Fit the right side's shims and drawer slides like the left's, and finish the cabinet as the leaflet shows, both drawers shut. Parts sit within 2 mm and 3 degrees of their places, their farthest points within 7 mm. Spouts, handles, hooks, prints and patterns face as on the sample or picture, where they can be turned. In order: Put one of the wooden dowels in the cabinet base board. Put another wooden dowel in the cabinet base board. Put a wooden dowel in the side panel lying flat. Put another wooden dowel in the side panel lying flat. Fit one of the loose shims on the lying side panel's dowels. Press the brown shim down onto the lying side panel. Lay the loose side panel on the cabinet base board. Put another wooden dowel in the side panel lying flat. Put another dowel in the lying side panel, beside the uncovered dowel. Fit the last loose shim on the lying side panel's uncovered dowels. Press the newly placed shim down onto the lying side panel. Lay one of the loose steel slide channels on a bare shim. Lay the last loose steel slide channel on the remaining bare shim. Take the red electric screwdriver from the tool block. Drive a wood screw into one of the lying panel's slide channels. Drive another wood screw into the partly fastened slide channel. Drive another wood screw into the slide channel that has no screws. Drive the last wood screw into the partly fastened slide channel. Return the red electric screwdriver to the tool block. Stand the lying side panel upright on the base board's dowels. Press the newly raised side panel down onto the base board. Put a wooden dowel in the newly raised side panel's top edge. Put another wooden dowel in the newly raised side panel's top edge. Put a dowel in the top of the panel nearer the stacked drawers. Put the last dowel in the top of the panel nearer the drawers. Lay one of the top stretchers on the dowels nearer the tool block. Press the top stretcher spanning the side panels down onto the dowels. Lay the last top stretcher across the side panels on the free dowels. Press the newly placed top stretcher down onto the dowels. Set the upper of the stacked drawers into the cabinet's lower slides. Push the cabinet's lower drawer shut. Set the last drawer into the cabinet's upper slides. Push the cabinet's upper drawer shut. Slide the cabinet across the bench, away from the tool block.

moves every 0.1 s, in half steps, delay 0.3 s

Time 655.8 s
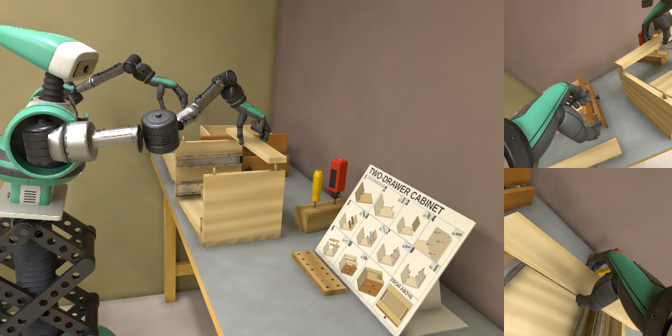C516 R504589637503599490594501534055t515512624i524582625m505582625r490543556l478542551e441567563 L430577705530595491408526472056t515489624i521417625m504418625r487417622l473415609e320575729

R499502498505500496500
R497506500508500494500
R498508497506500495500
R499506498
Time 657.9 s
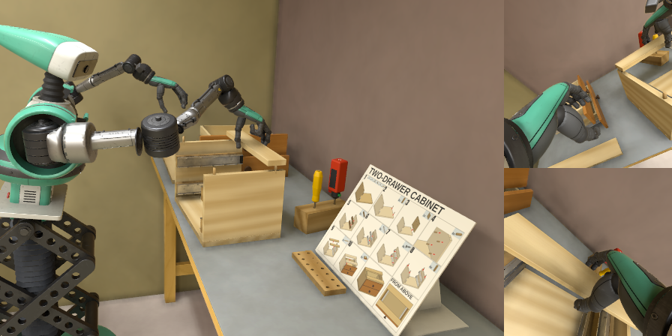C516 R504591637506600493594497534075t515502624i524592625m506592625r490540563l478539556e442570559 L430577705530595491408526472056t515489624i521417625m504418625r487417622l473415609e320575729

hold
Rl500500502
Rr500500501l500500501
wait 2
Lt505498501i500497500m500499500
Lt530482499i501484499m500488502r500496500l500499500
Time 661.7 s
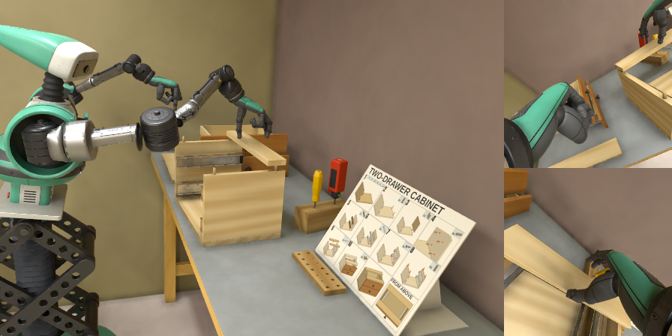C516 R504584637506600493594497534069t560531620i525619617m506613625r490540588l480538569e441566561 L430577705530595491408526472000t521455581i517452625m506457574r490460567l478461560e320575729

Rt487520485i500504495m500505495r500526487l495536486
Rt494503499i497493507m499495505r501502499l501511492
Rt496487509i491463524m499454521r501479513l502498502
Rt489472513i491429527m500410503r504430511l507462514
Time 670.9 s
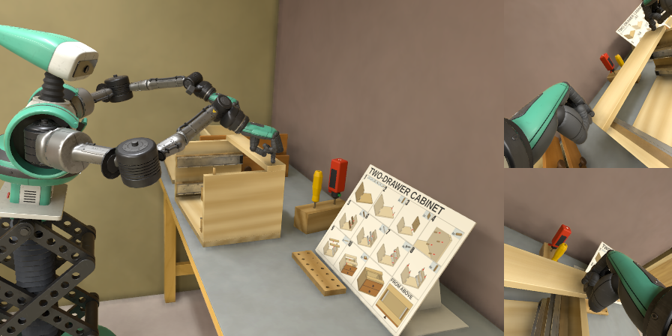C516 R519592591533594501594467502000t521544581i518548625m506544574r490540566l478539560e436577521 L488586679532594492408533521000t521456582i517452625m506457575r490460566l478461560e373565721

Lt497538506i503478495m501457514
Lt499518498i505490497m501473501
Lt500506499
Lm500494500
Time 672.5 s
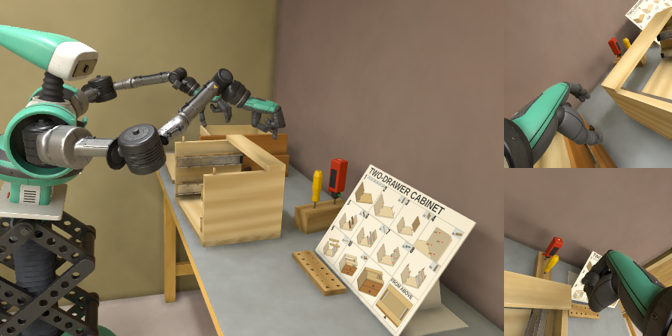C516 R519571591533595501594467502000t521544581i518548625m506544574r490540566l478539560e437570525 L465586705526597496404526511069t515495625i523411626m506410625r490460565l478461559e352568729

L429500583502490509500i500499500
L429500583502490509500t500501500
L431498584500488507500
L431500584500488507500
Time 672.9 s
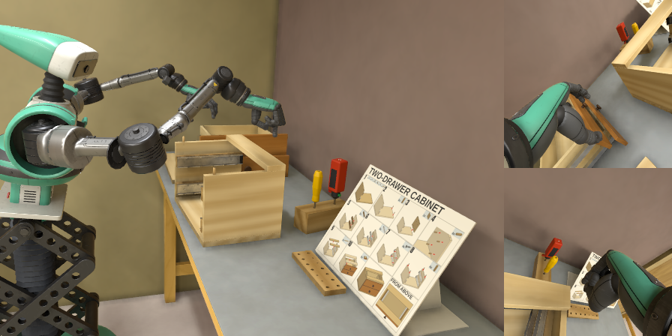C516 R519572591533594501594467502000t521544581i518548625m506544574r490540566l478539560e438570525 L452587720522598498403522505074t515498624i523408625m506409625r490460566l479461560e338571731

L431502581500490507500
L430508580499490508500
L433522577500488510500
L439540573500486510500
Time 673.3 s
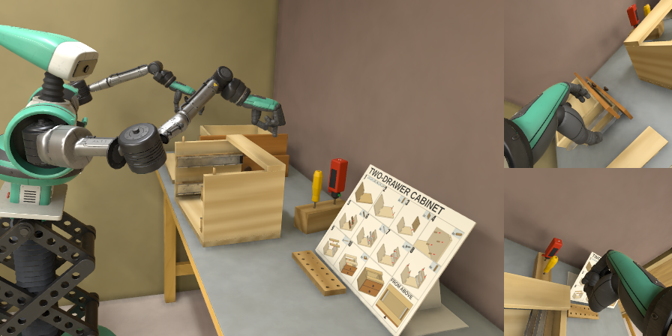C516 R519572591533594501594467502000t521544581i518548625m506544574r490540566l478539560e437570525 L436587739517599500401517496075t515498624i524408625m506409625r490460566l478461560e327574730

L450566560500486510500
L463586545500486510500e467516492
Re498492497 L479600526499488508500e475516494
L490606510499488508500e485512496
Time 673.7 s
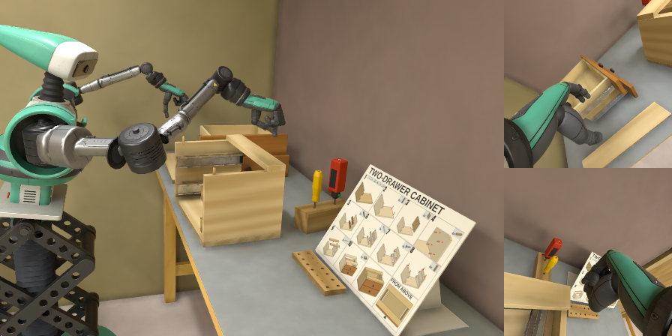C516 R519572591533594501594467502000t521544581i518548625m506544574r490540566l478539560e437570525 L425595752511599501401511488075t515498624i524408625m506409625r490460566l478461560e319576728

L497604502499490506500e490504497
L497610500499490506500e497504500
R500500500 L500606500499490506500e504502502
L502602499499490506500e511502502
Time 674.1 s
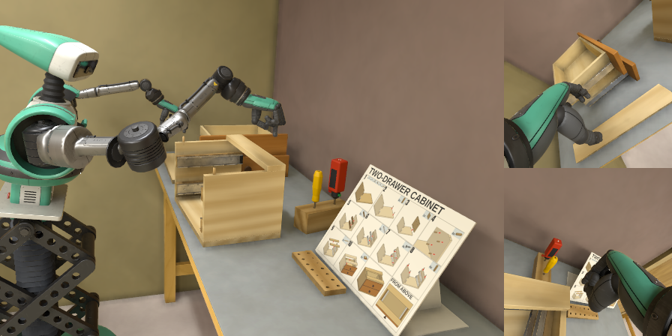C516 R519572591533594501594467502000t521544581i518548625m506544574r490540566l478539560e437569525 L422617756505600500402505479075t515498624i524408625m506409625r490460566l478461560e315578727

L500584500499492506500e514502502
L499566498
L499536498
L499514498500498500500
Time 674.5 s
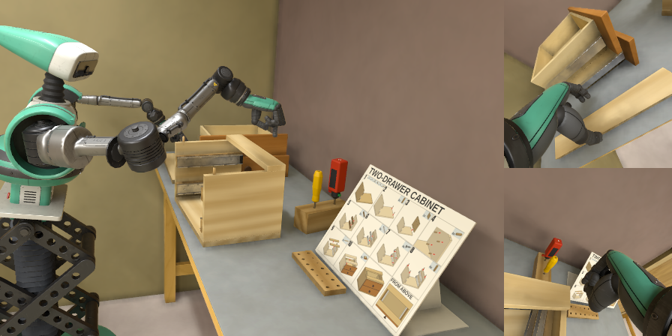C516 R519572591533594501594467502000t521544581i518548625m506544574r490540566l478539560e437569525 L422638756501600500404501473075t515498624i524408625m506408625r490460566l478461560e317579728

L500498500
hold
hold
hold
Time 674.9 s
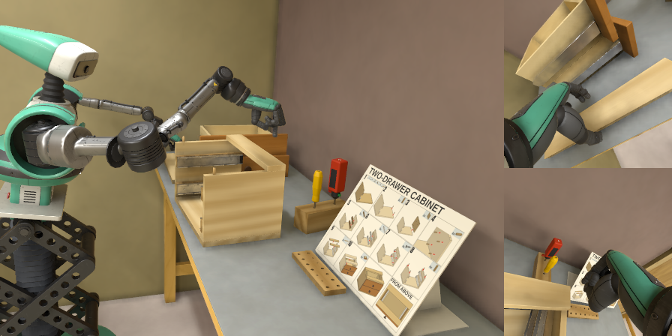C516 R519572591533594501594467502000t521544581i518548625m506544574r490540566l478539560e437569525 L422642756500600500404500472075t515498624i524408625m506409625r490460566l478461560e318579728

L500498500
L501498502
hold
L500498500
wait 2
L502514499
L502530499
L500538497
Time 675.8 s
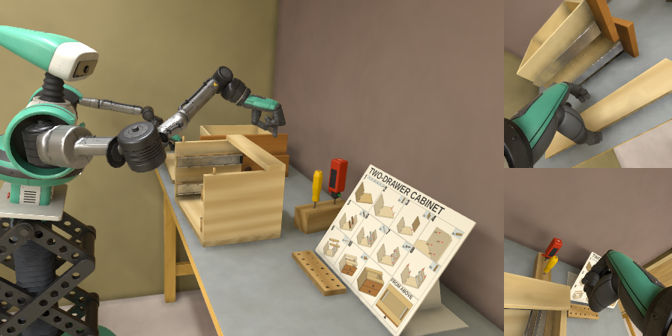C516 R519572591533594501594467502000t521544581i518548625m506544574r490540566l478539560e437569525 L422642756500600500404500472075t515498624i524408625m506409625r490460566l478461560e318579728

L499532498
L500524500
L500518500
L500510500
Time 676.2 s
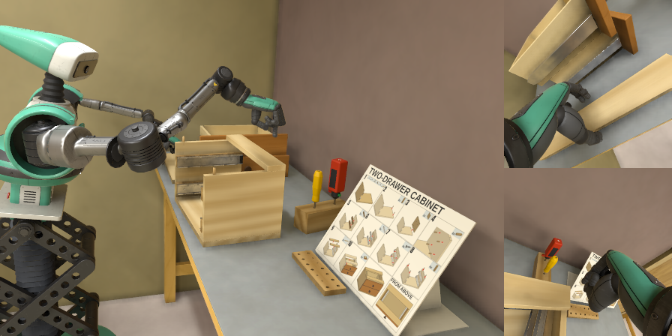C516 R519572591533594501594467502000t521544581i518548625m506544574r490540566l478539560e437569525 L422648756500600500404500472075t515498624i524408625m506408625r490460566l478461560e319579728

hold
hold
hold
Lt500494500i500505500m500505500
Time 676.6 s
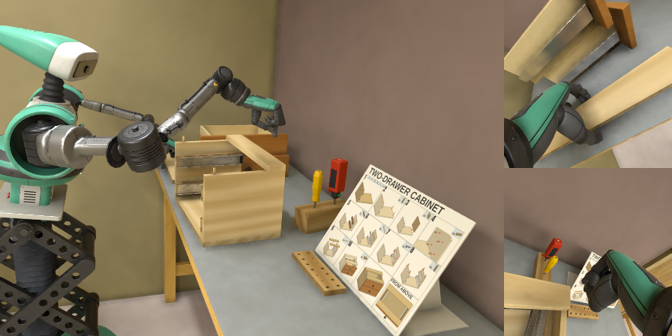C516 R519572591533594501594467502000t521544581i518548625m506544574r490540566l478539560e437569525 L422651756500600500404500472075t515498624i524408625m506409625r490460566l478461560e320579729

hold
Lt500495500i500505500m500505500
Lt500495500i500505500m500505500
Lt500495500i500505500m500505500
Lt500495500i500505500m501505500
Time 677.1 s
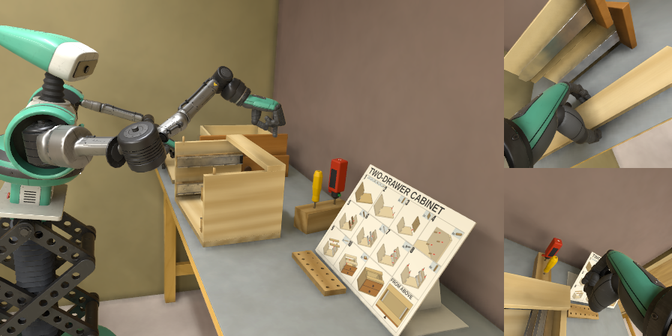C516 R519572591533594501594467502000t521544581i518548625m506544574r490540566l478539560e437569525 L422651756500600500404500472065t515493624i524413625m506413625r490460566l478461560e320579729

Lt500496500i500501500m501500500
L499500498t500496500i500502500m500502500r500500499
Lt500488499i499505500m500505499r500500497l501500498
Lt501481498i499510499m499510498l501500497
Lt501480497i499510499r500500497
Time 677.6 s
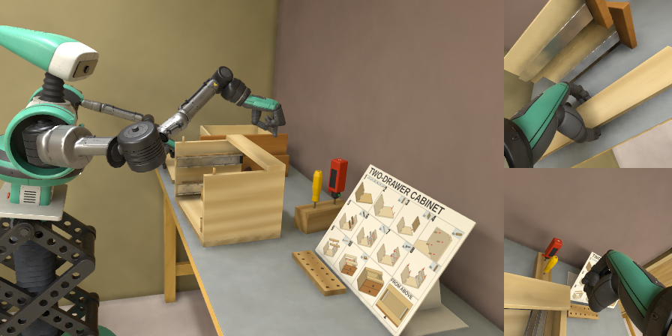C516 R519572591533594501594467502000t521544581i518548625m506544574r490540566l478539560e437569525 L422651756500600500404500472058t515489624i524417625m506416625r490460566l478461560e320579729

Lt501479497i499511499m500511498r500500497l501500497
Lm500511498r500500497
Lr500500497l500500498
Lt502479497r500500497l500500498
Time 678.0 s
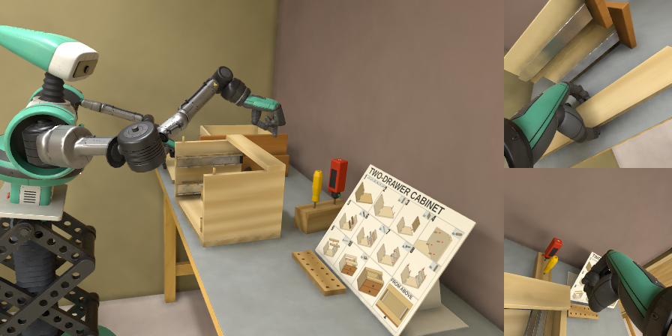C516 R519572591533594501594467502000t521544581i518548625m506544574r490540566l478539560e437569525 L422651756500600500404500472055t515487624i523418625m506418625r490460562l479461557e320579729

R499494498e502506506 L500494500500502497500
R499478498e501510512 L500480500r500499498l500499498e497480500
R496460498e500502517 L500462500e499462498
R495448496e497490522 L500446500e500450500
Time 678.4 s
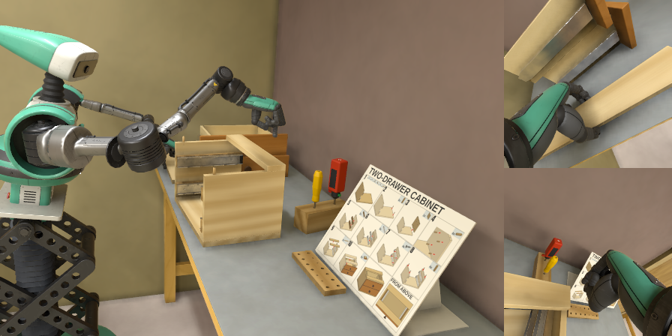C516 R519571591533595501594467502000t521544581i518548625m506544574r490540566l478539560e437569525 L422651756501600500404500472055t515488624i523418625m506418625r491460559l479461554e320579729

R498440497500500497500e496482525 L499436498t501479497r499499498l500499499e499444498
R500442497e495478526 L497436500e497446500
R502452499500502500500e495474524 L500446500e499450498
R502458499e493472520 L503452500i500511499r500498499l500499499e502454499
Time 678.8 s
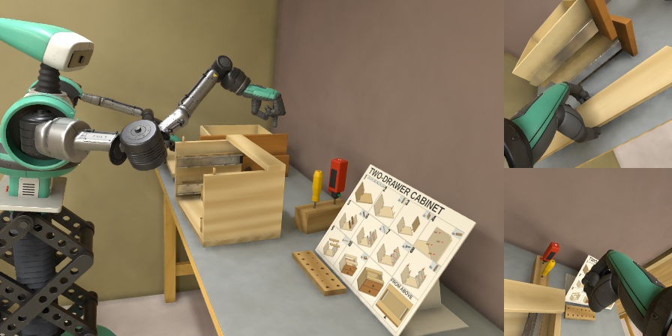C516 R518559591534594501594466502000t521544581i518548625m506544574r490540566l478539560e437567530 L422639756502600500404501472055t515488624i523418625m506418625r490459557l478459552e320570728

R502458499e494474522 L500454500e502456499
R502460499e494478522 L498456501e499458498
R502470499e492482523 L499466498e502462499
R500484500498500501500e493492520 L500478497501500502500e504470499
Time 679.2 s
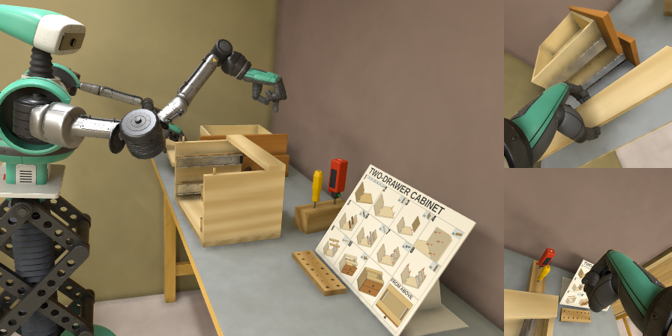C516 R519551591533594501594467502000t521544581i518548625m506544574r490540566l478539560e436562534 L422630756501600500404501472055t515488624i524418625m506418625r490457556l478458551e319560728

R502496499e494502519 L500492500e504488499
Re498508511 Le500502500
hold
hold
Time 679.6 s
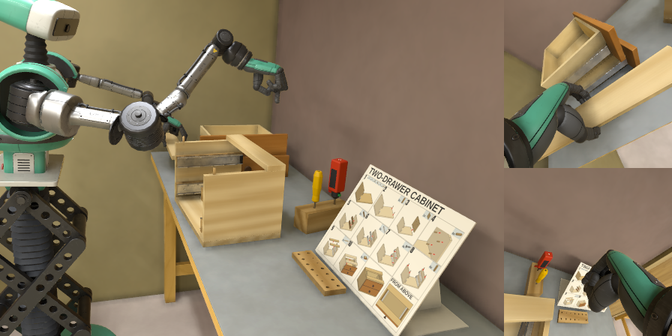C516 R519546591533594500594467502000t521544581i518548625m506544574r490540566l478539560e435560538 L422626756501600500404501472055t515488624i524418625m506418625r490457556l478458551e320554728

hold
L499478498
L499462498
L500444500500498500500
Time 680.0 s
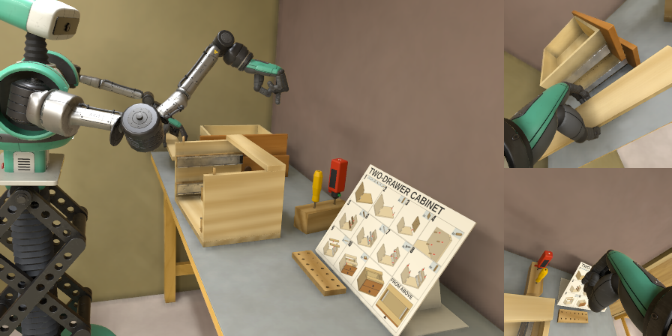C516 R519547591533594500594467502000t521544581i518548625m506544574r490540566l478539560e435561539 L422626756501600500404501472055t515488624i524418625m506418625r490457556l478458551e320554728

L500434500
L500414500
L500398497
L502388493500498500500
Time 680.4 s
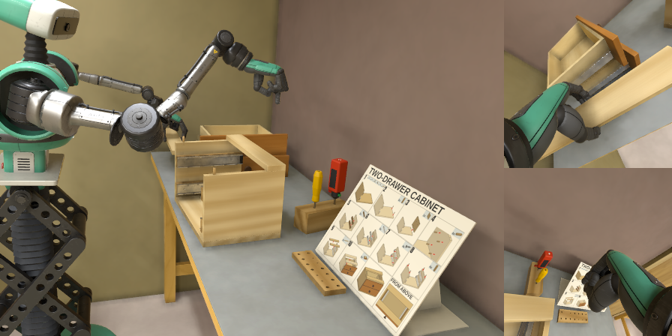C516 R519547591533594500594467502000t521544581i518548625m506544574r490540566l478539560e435561539 L422615756501600500404501472055t515488624i524418625m506418625r490457556l478458551e318552728

L505388484
L511398462500498500500
L517412440500498500500
L523434418
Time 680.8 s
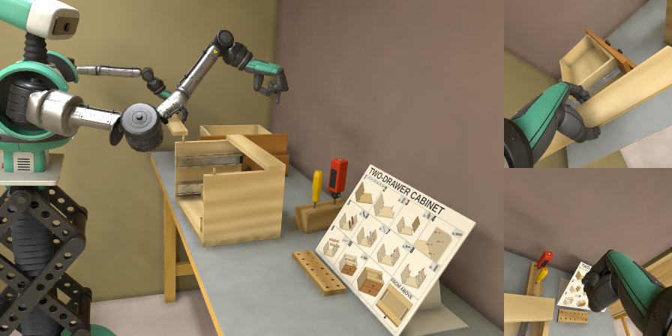C516 R519547591533594500594467502000t521544581i518548625m506544574r490540566l478539560e435561539 L422595754501600500404501471055t515488624i524418625m506418625r490457556l478458551e317549728

L527456402498498501500
L531476394
L530488393500498500500
L530496393
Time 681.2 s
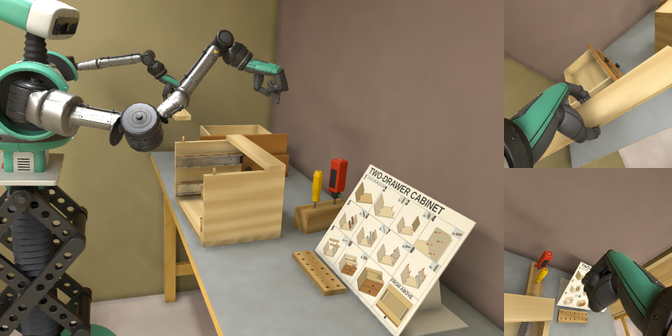C516 R519547591533594500594467502000t521544581i518548625m506544574r490540566l478539560e435561539 L428581736501600500405500469055t515488624i524418625m506418625r490457556l478458551e320550728

L532496392
L532496392
L530498390498498501500
L530498390
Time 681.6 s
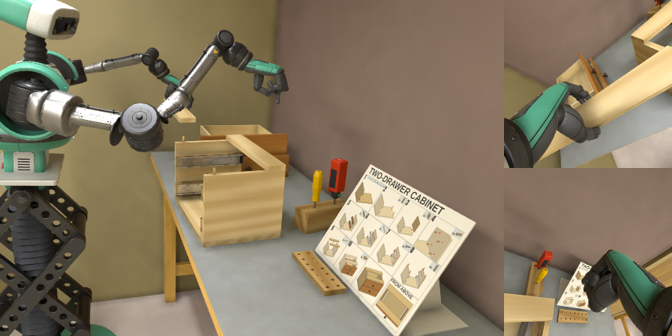C516 R519547591533594500594467502000t521544581i518548625m506544574r490540566l478539560e435561539 L434580714501600500405501468055t515488624i524418625m506418625r490457556l478458551e329554729

L532498392e586520485
L530496393e587516480
L529498391500498500500e590514473
L529498391
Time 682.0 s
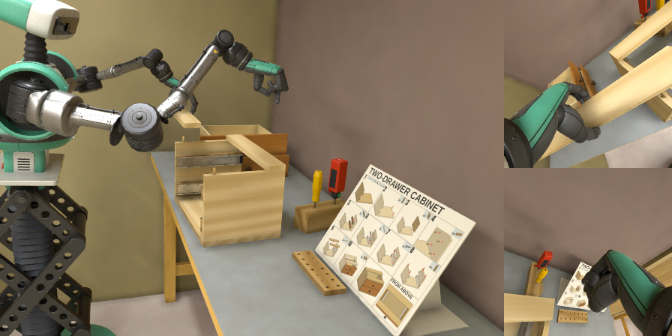C516 R519547591533594500594467502000t521544581i518548625m506544574r490540566l478539560e435561539 L440580694500600499405500467055t515488624i524418625m506418625r490457556l478458551e346560727

L530498393
R500500500 L530496393499500498500
L532496392499498498500
L532496392
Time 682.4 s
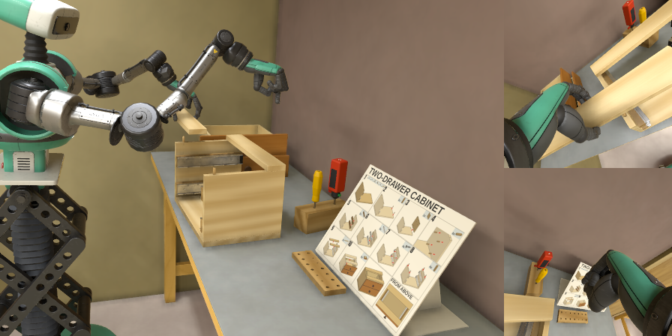C516 R519547591533594500594467502000t521544581i518548625m506544574r490540566l478539560e435560539 L447580669500600500406499466055t515488624i524418625m506418625r490457556l478458551e365563720

L532498392e581492432
L529498391
L530498393500498500500
L528496394
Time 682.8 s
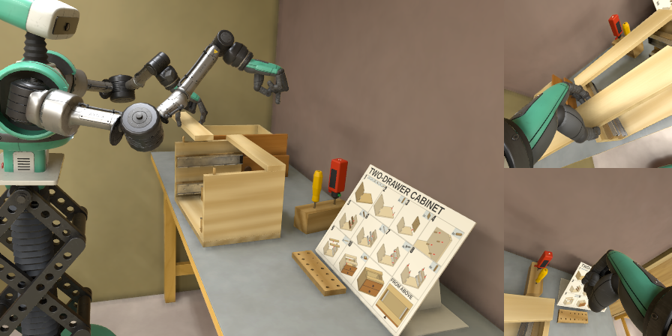C516 R519547591533594500594467502000t521544581i518548625m506544574r490540566l478539560e435560539 L452580649500600499406499465055t515488624i524418625m506418625r490457556l478458551e383563707

L527498400
L522502416e539486431
L518506437499498498500e524480455
L508518467e510478483
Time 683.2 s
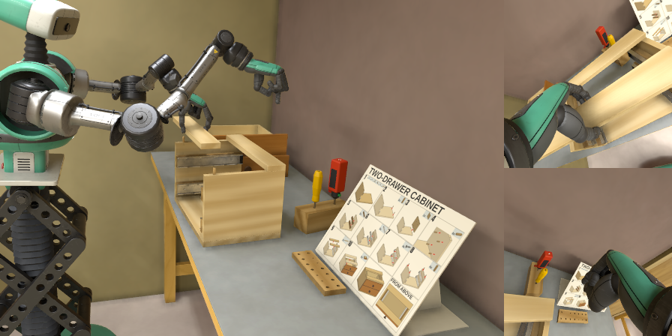C516 R519547591533594500594467502000t521544581i518548625m506544574r490540566l478539560e435561539 L458580627499600500407499465055t515488624i524418625m506418625r490457556l478458551e396561689

L502526489499500498500e499484506
L500520503e497492510
hold
hold
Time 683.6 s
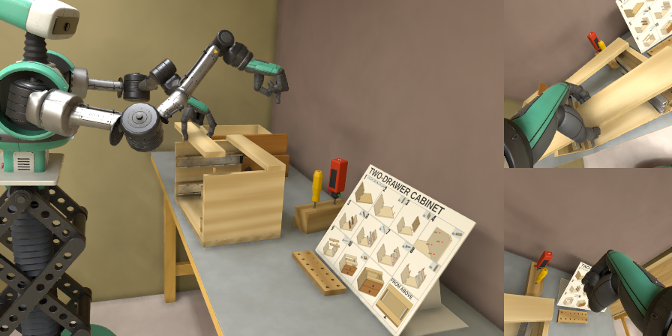C516 R519547591533594500594467502000t521544581i518548625m506544574r490540566l478539560e435560539 L461585619500600500407500464055t515488624i524418625m506418625r490457556l478458551e399557684

hold
hold
hold
L497498500
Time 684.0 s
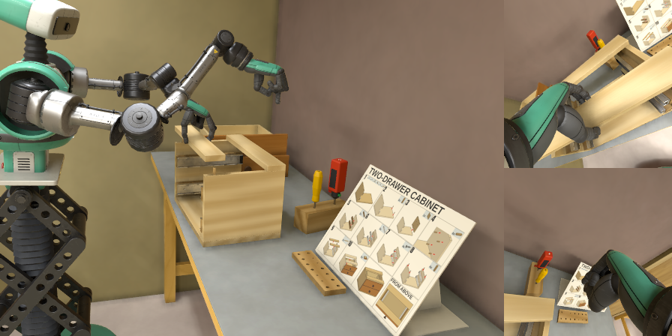C516 R519547591533594500594467502000t521544581i518548625m506544574r490540566l478539560e435560539 L461585619500600499407500464055t515488624i524418625m506418625r490457556l478458551e399557685

hold
L497498500
hold
hold
hold
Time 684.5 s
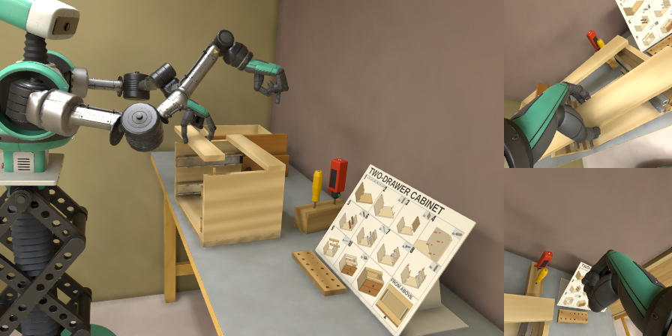C516 R519547591533594500594467502000t521544581i518548625m506544574r490540566l478539560e435560539 L461585619500600499407500464055t515488624i524418625m506418625r490457556l478458551e399557685

L498506501
L500514503
L500516503
L498512501500500503500
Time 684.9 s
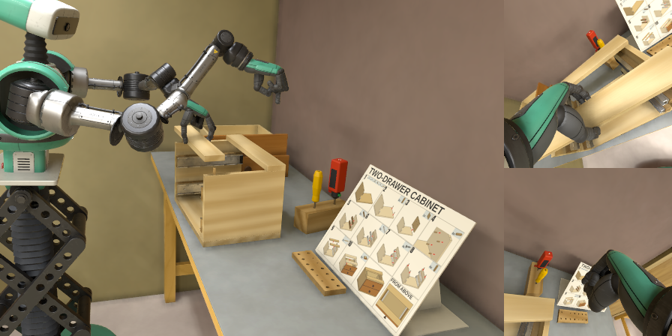C516 R519547591533594500594467502000t521544581i518548625m506544574r490540566l478539560e435560539 L461586619500600499407500464055t515488624i524418625m506418625r490457556l478458551e399558685

L498506501t502479497
hold
hold
L500498500
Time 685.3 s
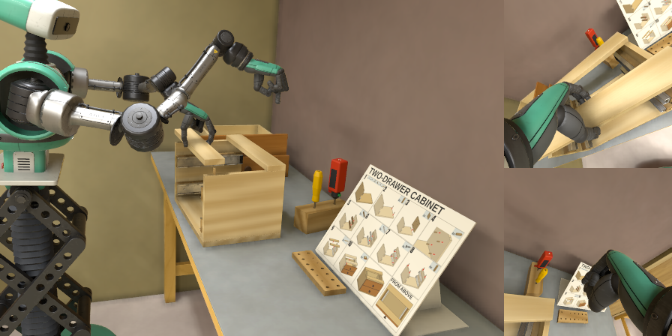C516 R519547591533594500594467502000t521544581i518548625m506544574r490540566l478539560e435560539 L461589619499600499407498464055t516488624i524418625m506418625r490457556l478458551e398559685

L501500502
hold
hold
L497498500500500497500
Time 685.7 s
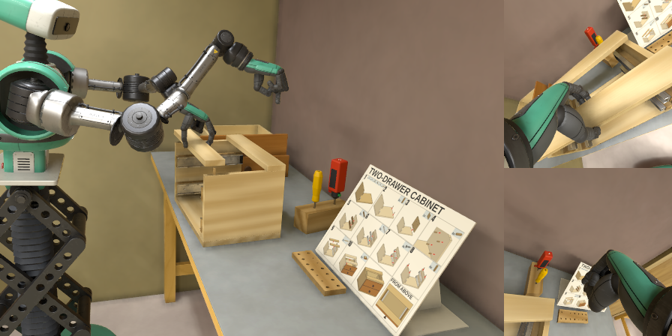C516 R519547591533594500594467502000t521544581i518548625m506544574r490540566l478539560e435560539 L461589619499600499407498464055t516488624i524418625m506418625r490457556l478458551e398559685

hold
L498498501500500500500
hold
L500496500
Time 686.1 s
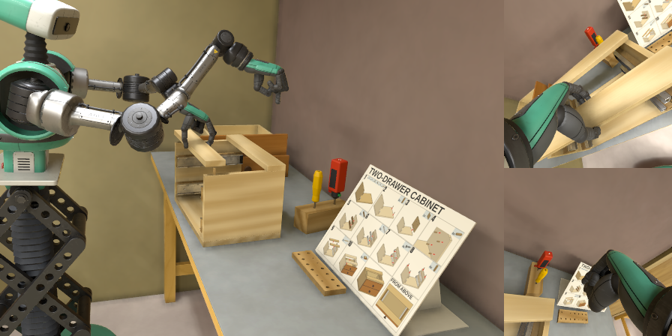C516 R519547591533594500594467502000t521544581i518548625m506544574r490540566l478539560e435560539 L461590619500600499407499464055t516488624i524418625m506418625r490457556l478458551e398560685

hold
L499496498500502500500
hold
hold
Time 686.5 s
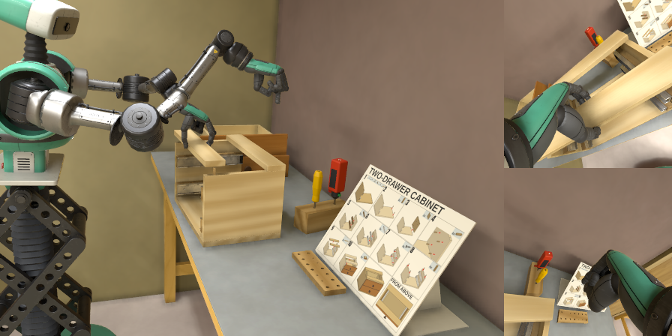C516 R519547591533594500594467502000t521544581i518548625m506544574r490540566l478539560e435560539 L461589620499600499407499464055t516488624i524418625m506418625r490457556l478458551e398559685

L500504500
L500508500498502501500
L498512501
L498508501500500500500
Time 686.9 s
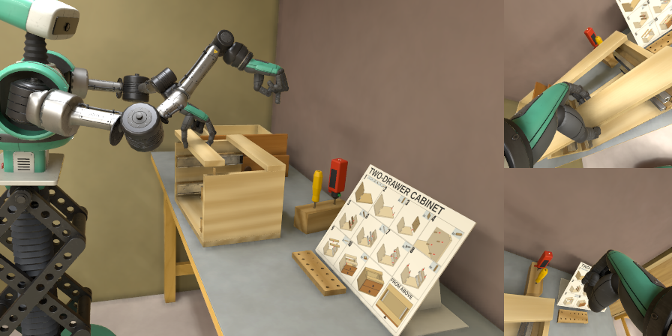C516 R519547591533594500594467502000t521544581i518548625m506544574r490540566l478539560e435560539 L461590619499600499406499465055t516488624i524418625m506418625r490457556l478458551e398560685

L498506501
hold
hold
hold
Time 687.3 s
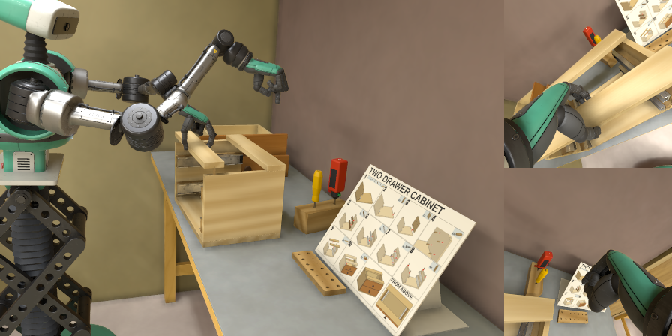C516 R519547591533594500594467502000t521544581i518548625m506544574r490540566l478539560e435560539 L461591619499600499406499465055t516488624i524418625m506418625r490457556l478458551e398560686

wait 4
L497504502
L498504501
Lt500479497m499510499
L500504500
L501504502
hold
L501504504
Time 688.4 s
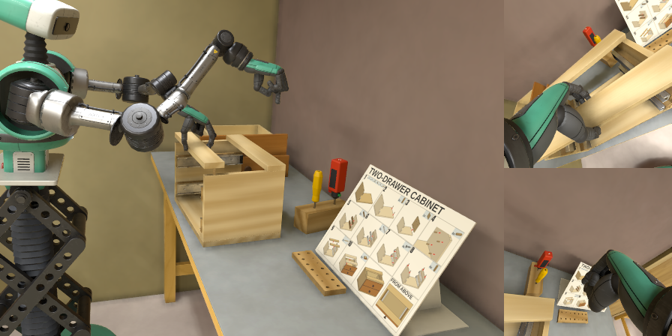C516 R519547591533594500594467502000t521544581i518548625m506544574r490540566l478539560e435560539 L461591619499600499406499465055t516488624i524418625m506418625r490457556l478458551e398561686

L499504506
L498504507
L496504505
L495504504
hold
L496504501
L498506501
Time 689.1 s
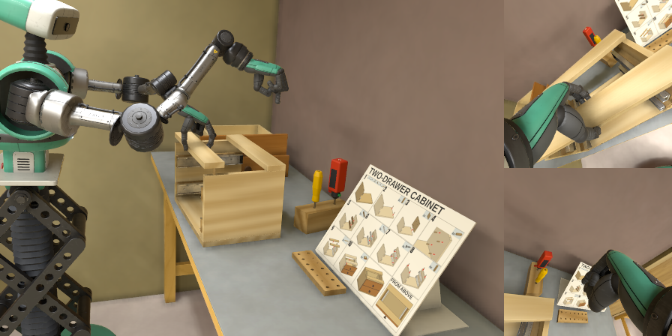C516 R519547591533594500594467502000t521544581i518548625m506544574r490540566l478539560e435560539 L461591619499600499406499465055t516488624i524418625m506418625r490457556l478458551e398561686

L500506503
hold
Lt499479497
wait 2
L500496503
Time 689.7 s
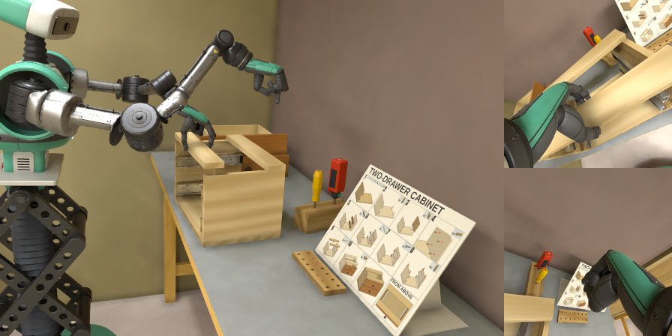C516 R519547591533594500594467502000t521544581i518548625m506544574r490540566l478539560e435560539 L461591619499600499406499465055t516488624i524418625m506418625r490457556l478458551e398561686

L500488503
L500488503
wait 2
L497490502503500500500
L498488504504500502500
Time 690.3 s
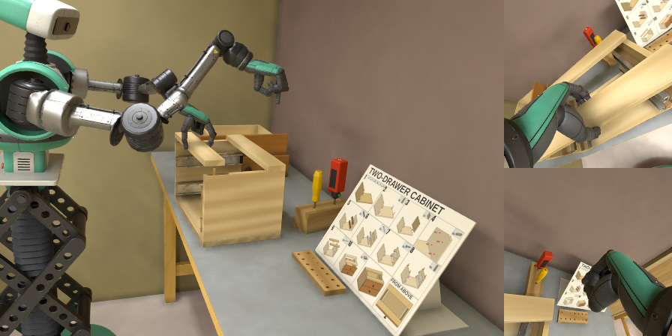C516 R519547591533594500594467502000t521544581i518548625m506544574r490540566l478539560e435560539 L461590619499600499406498465055t516488624i524418625m506418626r490457556l478458551e398560686

L498490504
hold
hold
hold
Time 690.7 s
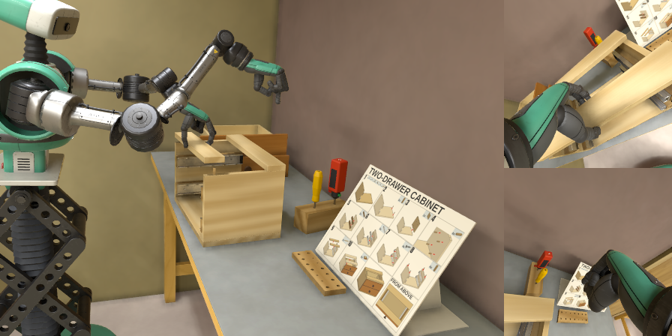C516 R519547591533594500594467502000t521544581i518548625m506544574r490540566l478539560e435560539 L461589620498600501406498465055t516488624i524418625m506418626r490457556l478458551e398559685

L497504502506500501500
L497510502508500501500
L500512503508500501500
L499510506
L499506506
hold
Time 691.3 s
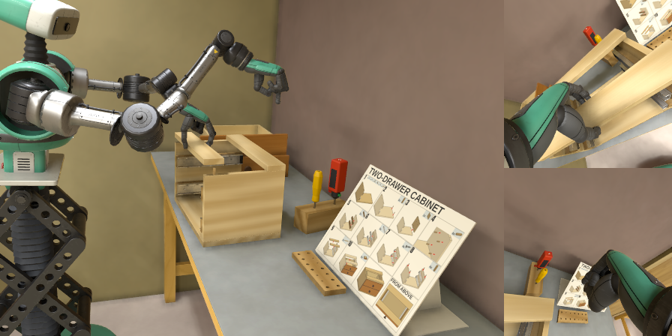C516 R519547591533594500594467502000t521544581i518548625m506544574r490540566l478539560e435560539 L461590619498600504406499466055t516488624i525418625m506418626r490457556l478458551e399559684

hold
Lt498479497m500510498
L496504505t498484498i499508499m500508498
L498500504t499495500i500503500m500503500
L500496503t500501500i500499500m500499500
Lt500501500i500499500
Lt500501500i500498500m500498500
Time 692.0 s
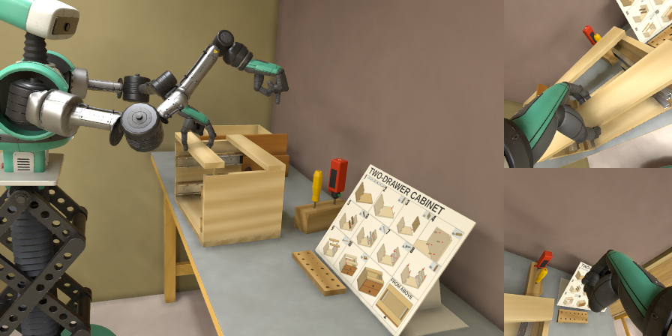C516 R519547591533594500594467502000t521544581i518548625m506544574r490540566l478539560e435560539 L461591619498600505406500465056t517488624i525418625m506418626r490457556l478458551e399559684

Lt500502500i500497500m499497500
Lt499505500i500495500m500495500r500501501l500501501
Lt499508500i499493500m500492500r500501502l500500503
Lt499506500r500502506l500501504
